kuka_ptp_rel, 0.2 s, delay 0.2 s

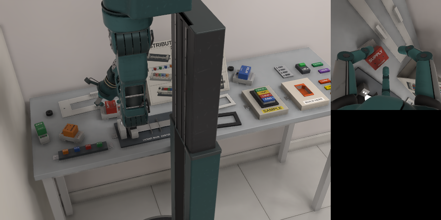R joints 94 6 96 34 -91 54, 107 -434 88, -5 -54 -84, -90 -34 27, 66, tips 0 -41 153, 36 21 153, -36 21 152. Torso joints 834. Base. Camera 269 960 1159, -22 -74 -64, -95 30 -2

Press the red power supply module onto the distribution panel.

PTP_REL {A1 0.02, A2 -0.03, A3 -2.09, A4 0.05, A5 1.75, A6 -1.20}
